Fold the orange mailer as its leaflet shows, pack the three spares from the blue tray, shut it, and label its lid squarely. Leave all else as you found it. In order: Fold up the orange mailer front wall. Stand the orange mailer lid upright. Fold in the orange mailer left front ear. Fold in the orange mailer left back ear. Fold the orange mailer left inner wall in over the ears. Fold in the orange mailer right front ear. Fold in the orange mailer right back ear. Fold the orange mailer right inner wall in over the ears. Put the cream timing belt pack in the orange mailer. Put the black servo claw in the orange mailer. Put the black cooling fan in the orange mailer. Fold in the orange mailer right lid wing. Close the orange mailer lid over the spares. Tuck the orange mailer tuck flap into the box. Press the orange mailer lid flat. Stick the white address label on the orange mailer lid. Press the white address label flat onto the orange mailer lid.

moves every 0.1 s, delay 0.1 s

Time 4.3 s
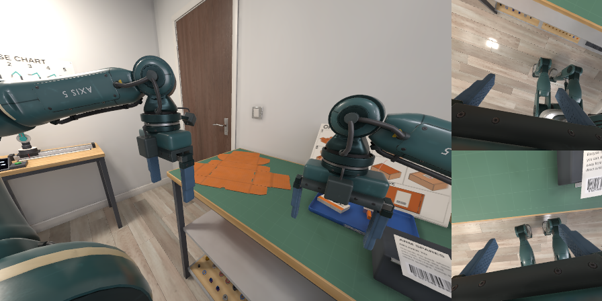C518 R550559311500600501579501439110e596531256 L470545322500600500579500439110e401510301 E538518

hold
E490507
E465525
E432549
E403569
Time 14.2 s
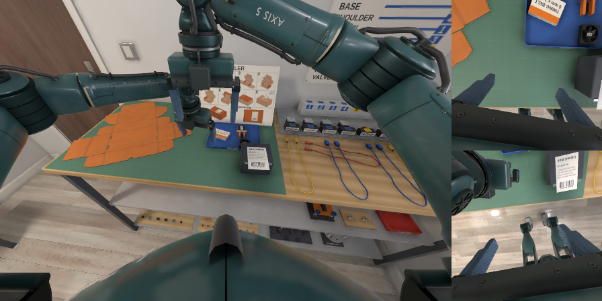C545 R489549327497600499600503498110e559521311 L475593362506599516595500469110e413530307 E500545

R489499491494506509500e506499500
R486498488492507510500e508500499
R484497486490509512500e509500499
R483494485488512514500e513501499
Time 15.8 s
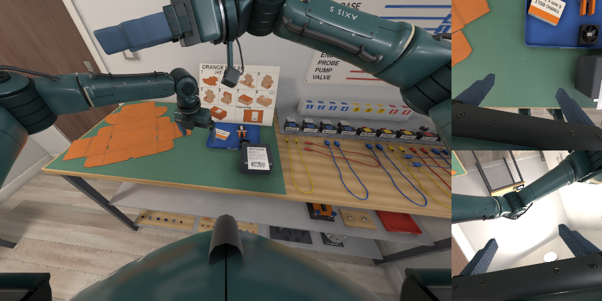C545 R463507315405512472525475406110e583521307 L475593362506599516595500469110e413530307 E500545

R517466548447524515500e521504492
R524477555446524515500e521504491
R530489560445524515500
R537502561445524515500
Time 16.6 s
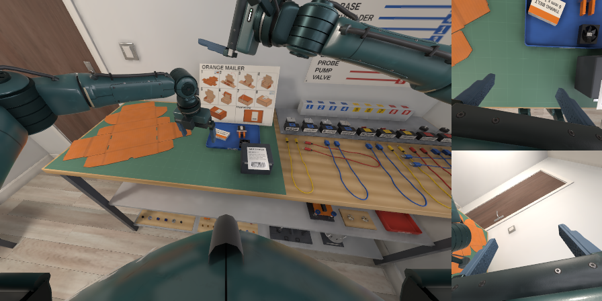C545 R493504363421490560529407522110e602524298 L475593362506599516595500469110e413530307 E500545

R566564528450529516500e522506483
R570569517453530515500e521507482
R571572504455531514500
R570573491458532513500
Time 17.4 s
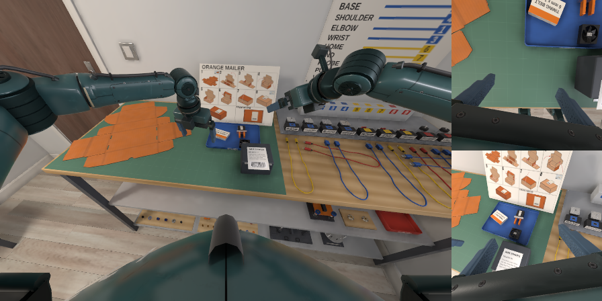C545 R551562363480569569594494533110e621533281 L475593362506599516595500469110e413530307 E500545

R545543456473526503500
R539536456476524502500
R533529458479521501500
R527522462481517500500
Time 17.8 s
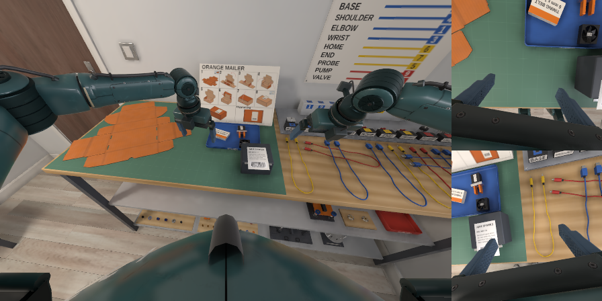C545 R571581344497591542600506494110e627537271 L475593362506599516595500469110e413530307 E500545

R521516467484514499500
R516512473488512499500
R512509479491509499500
R508505486494505499500
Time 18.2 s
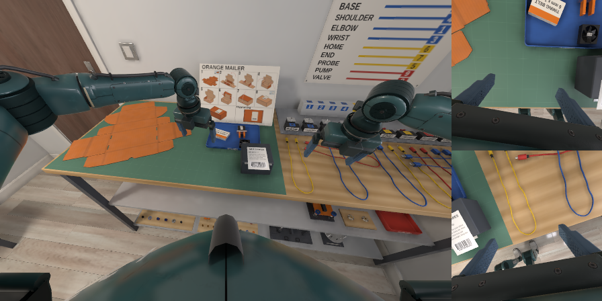C545 R579587331503597523597503474110e630538265 L475593362506599516595500469110e413530307 E500545

R504502493497502499500
R501501498
hold
hold
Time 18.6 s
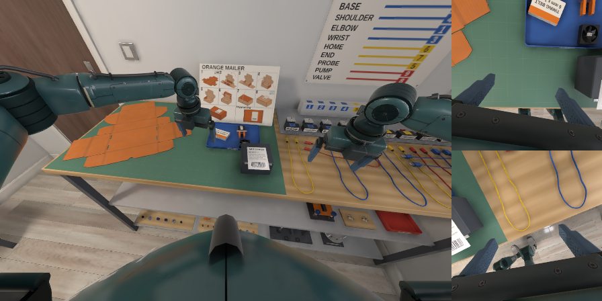C545 R581589327506598517595500469110e631538263 L475593362506599516595500469110e413530307 E500545

hold
B500501500
B501503501
B503506501
B505509502
B506512503
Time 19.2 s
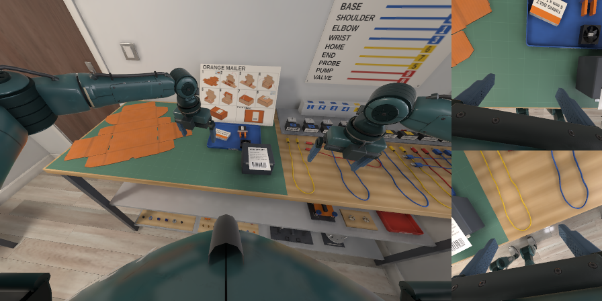C545 R581589327505598517595500469110e630538264 L475593362506598516595500469110e413530307 E500545

B506514504
B507517504
B509520504
B510522505
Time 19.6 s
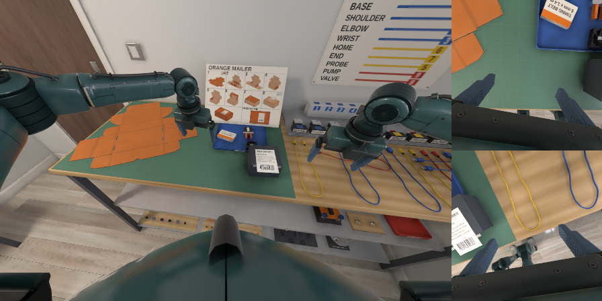C545 R581589327505598517595500469110e629538264 L475593362506599516595500469110e412530307 E500545

B511524506
B512526506
B513528506
B514530507
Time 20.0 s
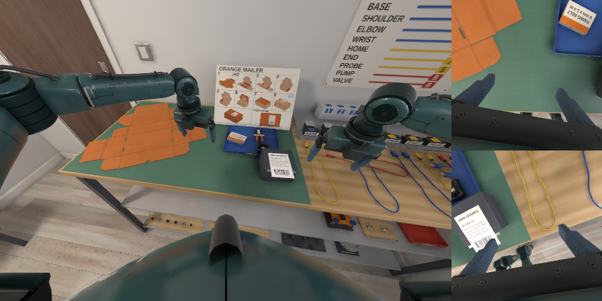C545 R581589327505598517595500469110e630538264 L475593362506598516595500469110e413530307 E500545

B515532507
B515534508
B516535508
B517536508
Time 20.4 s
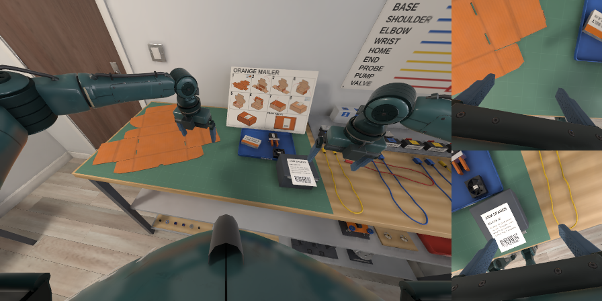C545 R581589327505598517595500469110e630538264 L475593361506599516595500469110e413530307 E500545

B517537508
B517538509
B517539509
B518539509
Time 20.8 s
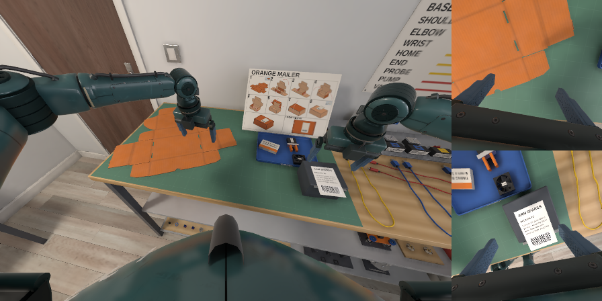C545 R581589327506598517595500469110e630538264 L475593361506599516595500469110e413530307 E500545

B518539509
B518539509
B517539509
B517539509
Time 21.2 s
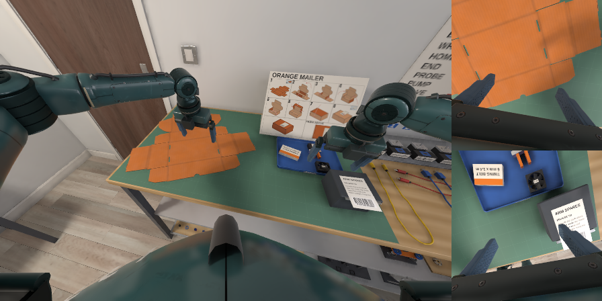C545 R581589327506598517595500469110e630538264 L475593361506599516595500469110e413530307 E500545

B517538509
B517537509
B517536508
B516535508
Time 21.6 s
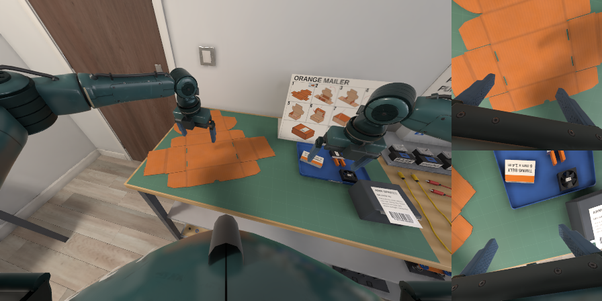C545 R581589327506598517595500469110e630538264 L475593361506599516595500469110e413530307 E500545

B515534508
B515532507
B514530507
B513528507
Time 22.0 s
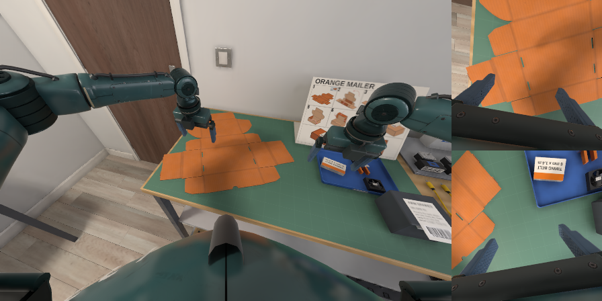C545 R581588327506598517595500469110e631538264 L475593362506598516595499469110e414530307 E500545

B512527506
B511524505
B510522505
B509519505
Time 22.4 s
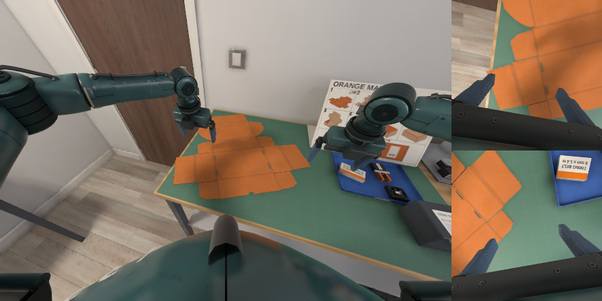C545 R581588327506598517595500469110e631538264 L475593361506599516595499469110e414530307 E500545

B508517504
B506514503
B505511502
B504509502
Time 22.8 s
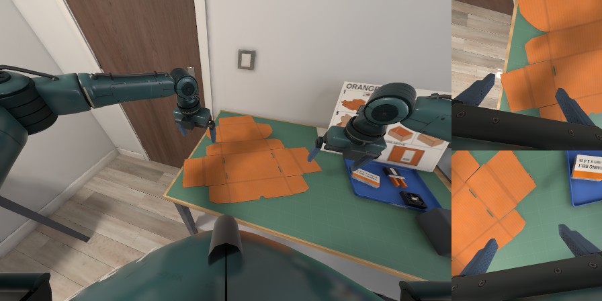C545 R581589327506598517595500469110e631538263 L475593361506599516595499469110e414530307 E500545

B503506501
B501503501
hold
hold
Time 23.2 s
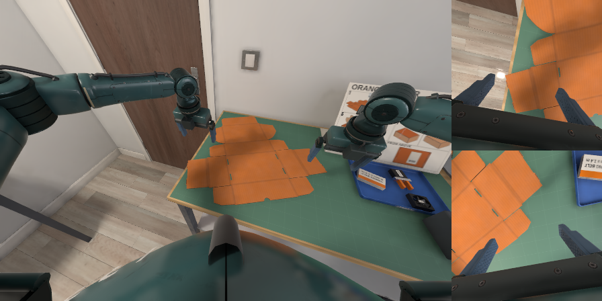C545 R581589327506598517595500469110e631538263 L475593361506599516595499469110e414530307 E500545

hold
hold
R501506515501497500460 L499514506498491500460
R502512532503493500460 L498528513496481501460
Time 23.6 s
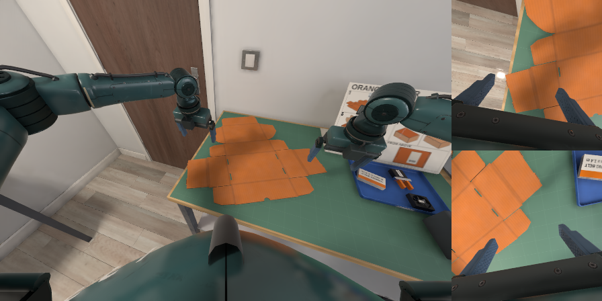C545 R581589328505598517595500470110e630538264 L475593362506599516596499471110e413530307 E500545

R502518545504490500460 L497539518495475501460
R502520552504489500460 L496542519496474501460
R503520555505488499460 L497541513497480500460
R503520556506488499460e482506529 L499538507499488500460e514520503
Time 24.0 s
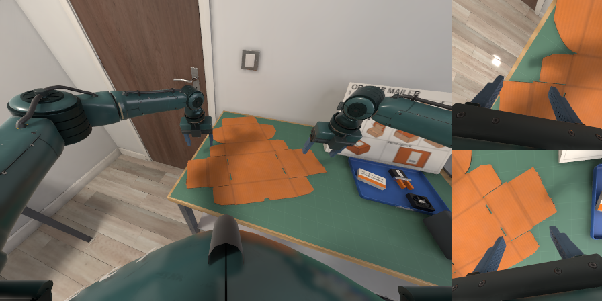C545 R582597348502597523599501485075e626541273 L474610369500600510600500507076e422539311 E500545

R503521556506488500460e478507530 L500533502500495500460e509515502
R503520557506487500460e476510530 L500527499500499500460e506513501
R502520554505488500467e474513528 L500516499500501500466
R502521549505489500500e472512528
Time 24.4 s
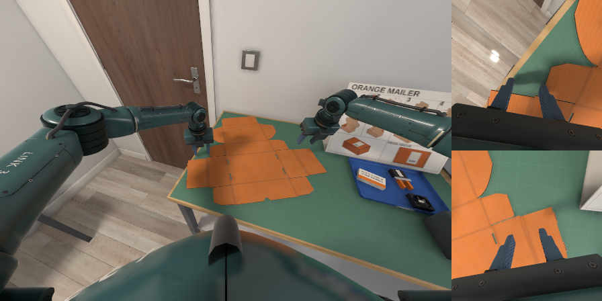C545 R583606372498595530600501504039e617544286 L474624370499600508599500514040e427546311 E500545

R502525535504492499500e476513521
R501529521503496499500
R500531509502498500500 L500500500
R500528502
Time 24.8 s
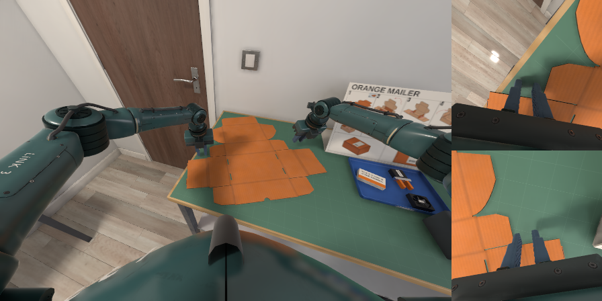C545 R584618386495594533599500514020e606551295 L474624370499600509599500513020e427547311 E500545

R500516500
hold
R500500500
hold
hold
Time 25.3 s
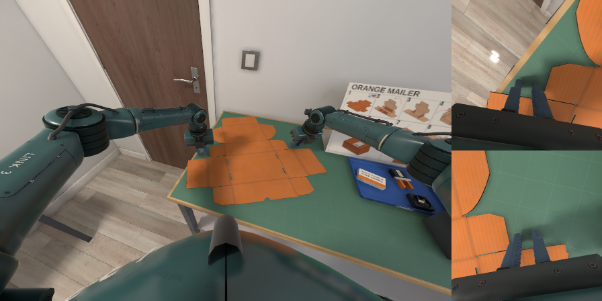C545 R584623386495594534599500514020e605555296 L474624370499600508599500513020e427547311 E500545

L500501500
R500501500
L500502500
R500501500 L500502500
L500502500
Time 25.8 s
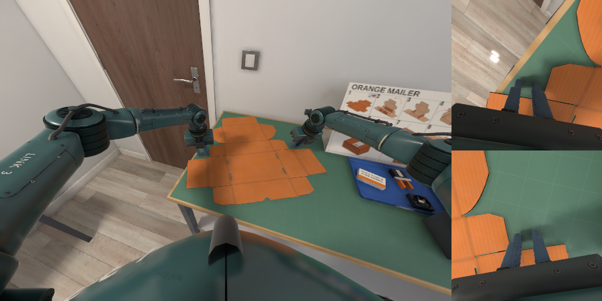C545 R584624386495594534599500514020e604555296 L474624370499600508599500513020e427547311 E500545

R500501499 L500502500
R500501497 L500502498
R501501495 L501502495
R501501494 L501503493
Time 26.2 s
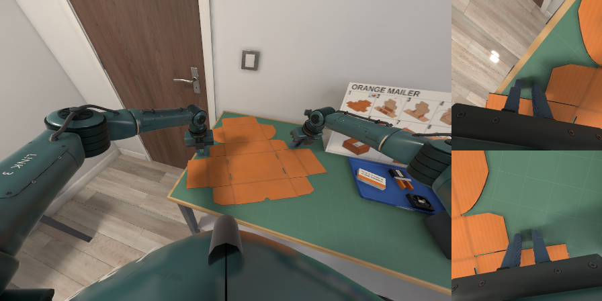C545 R584624385495594534599500514020e605555296 L474625370499600509599500513020e427548311 E500545

R501500494 L501503493
R501500494 L501503493
R501501494499501500500 L501503494
R501502493499502500500 L501503495499502500500
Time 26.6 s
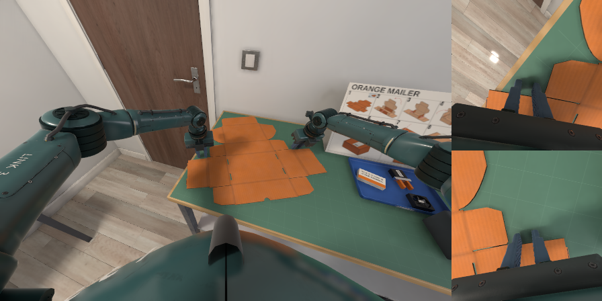C545 R584624383495594534599500514020e607555294 L474625368499600509599499514020e426547311 E500545

R501501491499502500500 L501502496
R502502488498503499500 L500502497498503500500
R502502487497503499500 L500502498498504500500
R502502484496504500500 L501502498498504500500
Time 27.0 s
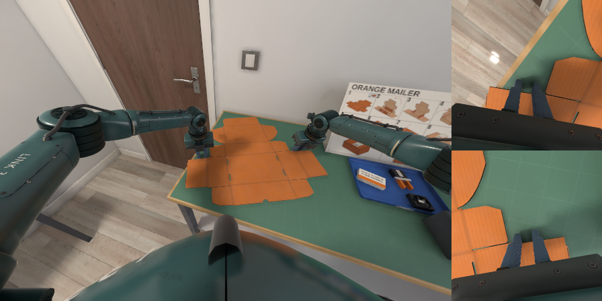C545 R585625379497594533599500510020e610554292 L474625367500600509599499511020e425547311 E500545

R502502481495504500500 L501502499498505500500
R501502479495505500500 L501502499499505500500
R501502478495505500500 L500503499499505500500
R501502477495505500500 L500502499498506500500
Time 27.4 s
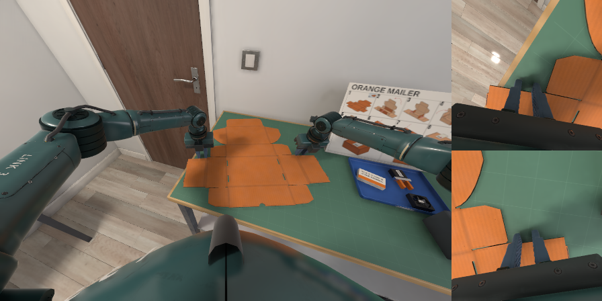C545 R585625371499596527600500504020e613553288 L474625367500600507600499504020e426548311 E500545

R500502475494506500500 L500502499498507501500
R499502474494507500500 L500502499499507501500
R499502473494507500500 L500502499499507500500
R498502473494507500500 L500502499498507500500
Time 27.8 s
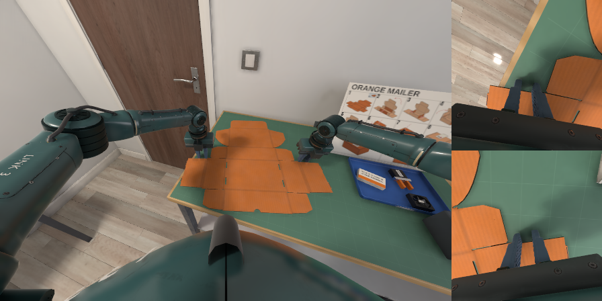C545 R585625361501598520600500495020e617552284 L475625367500600505600500494020e426548311 E500545

R497502474494506501500 L500502499498506500500
R497501475494506501500 L501502499499506500500
R497501475494506501500 L500501498499507501500
R496501477495506501500 L500502499499506501500
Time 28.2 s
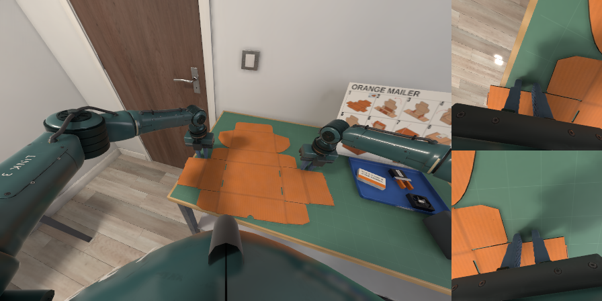C545 R585625350502599513599500485020e621552280 L475625367501600503599499485020e427549311 E500545

R496501478495506501500 L500502499499505500500
R495501480496505501500 L500502499499505500500
R495501482496504501500 L500501499498505501500
R496502483496504501500 L500502499499505501500
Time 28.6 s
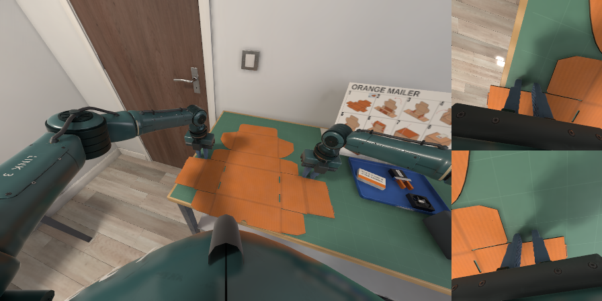C545 R583625340501600506597500476020e623552276 L475625366501600502597500476020e427549311 E500545

R497502486497504501500 L500502499499504500500
R497503488497503500500 L500502499499503500500
R497503490498502500500
R497502492498501501500 L500501499500502500500
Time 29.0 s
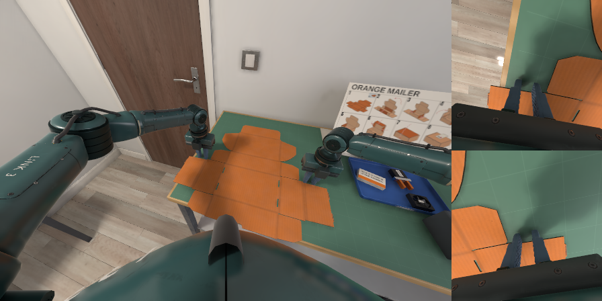C545 R581626334501600502596500470020e624552274 L475625366501600500596500471020e428549311 E500545

R498502494
hold
hold
R502489502499501500520 L501489502499500501524
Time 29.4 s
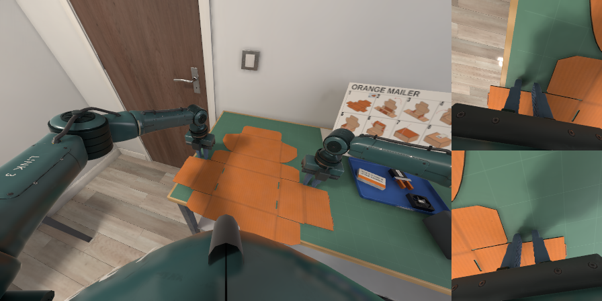C545 R581626332500600500595500469020e625552273 L475625366501600500595500469020e428549311 E500545

R502476504 L502476502
R497468502501497499500 L502466496500497500500
R489470495502492498500 L501467485500493500500
R478480489503484497500 L501475471500487500500e478479496
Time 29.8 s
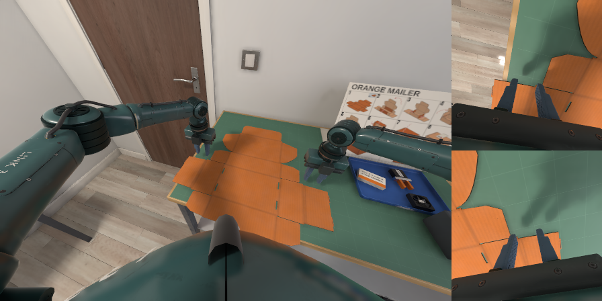C545 R580617333500600500596500470039e625549273 L476617365500600499596500470037e427545311 E500545

R468491486505476495500 L502483461500483500500e475484494
R462497483506472495500 L502489460500483500500e478490493
R460498482506470495500 L502492467500485500500e484491494
R459499482506469494500 L501496481499491500500e492496497
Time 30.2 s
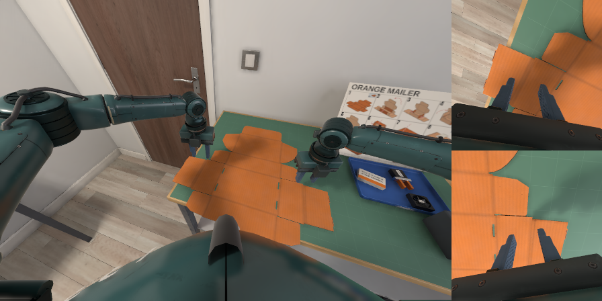C545 R568611327506599508600494503040e624548276 L477608350500600500600500492044e416538309 E500545

R458499482507469494500 Le498499499
R458499482507469495500e482502523
R458499482506470495500 L500500500500500500500
R458498482506470495500
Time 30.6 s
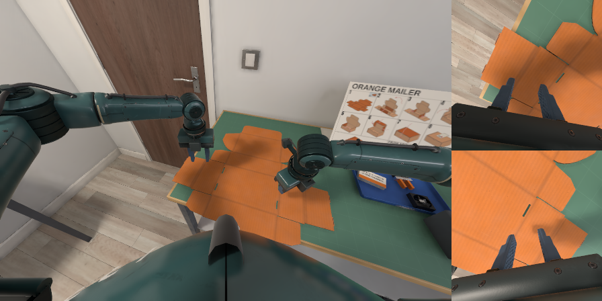C545 R549610318508597522587482547040e617549285 L477607345500600499600500500044e414536308 E500545

R458499482506469495500
R457498482506469495500
R457498482507470494500
R457498482507470494500e456500527
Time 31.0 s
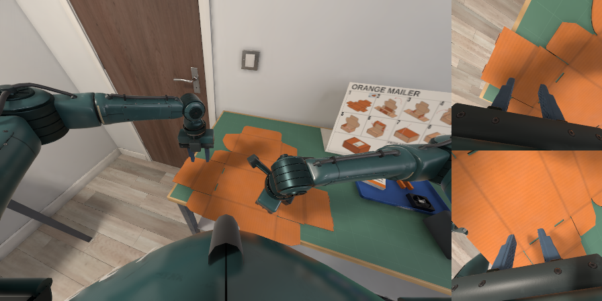C545 R530610310503594534554470578040e604552297 L477607345500600500600500500044e414536308 E500545

R457498482506470495500e455496524
R460499483505472495500
R467499485505476496500
R481499491503486498500
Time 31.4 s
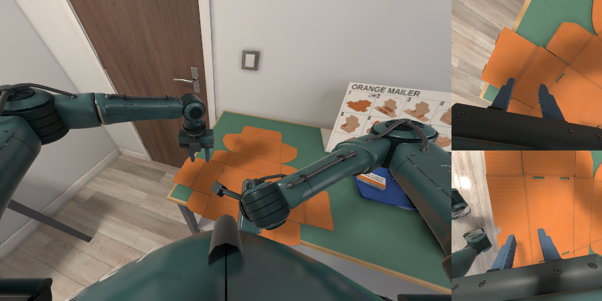C545 R511609302494590543512458590040e584552308 L477607345500600499600500500044e414536308 E500545

R494500497
hold
hold
B500500499
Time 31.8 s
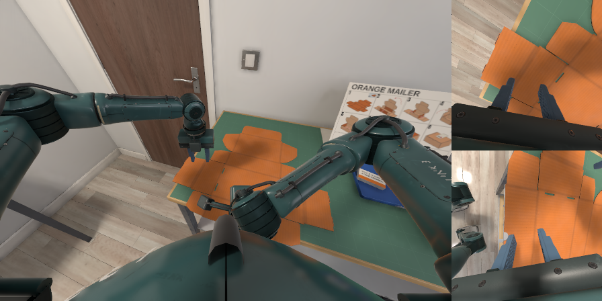C545 R506609300490589544500456590040e578551310 L477607345500600500600500500044e414536308 E500545

B500502490
B499505475
B498508458
B498511445
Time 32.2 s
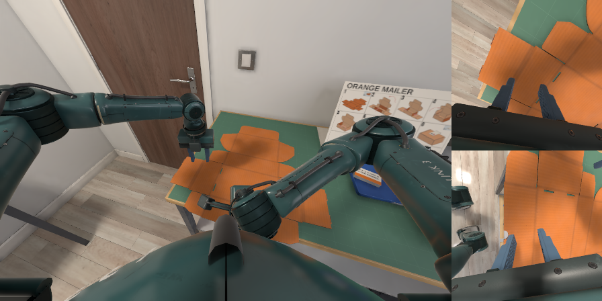C545 R506609300490589544500456590040e579551309 L477607345500600500600500500044e414536308 E500545

B499512438
B499512437
B498512442
B498510453
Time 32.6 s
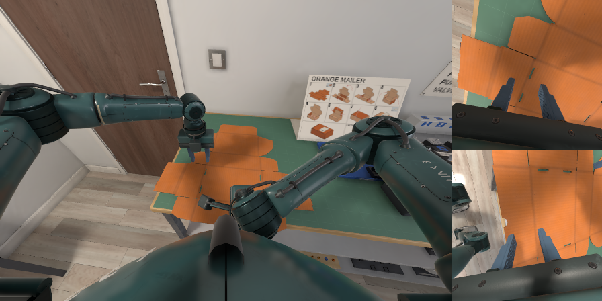C545 R506609300490589544501456590040e580551308 L477607345500600500600500500044e416536310 E500545

B499506468
B500503485
hold
hold
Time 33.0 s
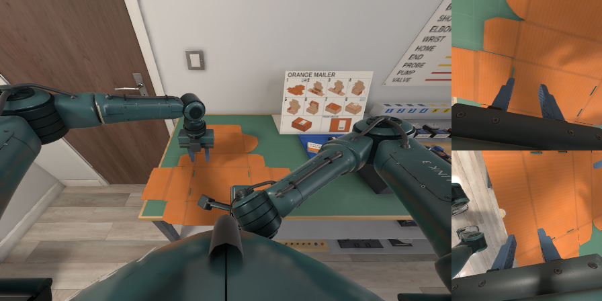C545 R506609300490589544501456590040e579551310 L477607345500600499600500500044e414536308 E500545

hold
hold
R501512495 L501511500
R502524490 L501523499
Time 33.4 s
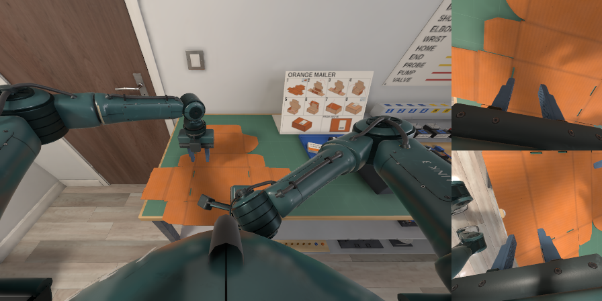C545 R506609300490589544501456590040e579551310 L477607345500600500600500500044e414536308 E500545

R502532493 L501528499
R501535499 L501527500
R500528504 L501523500
R500517508 L501519500
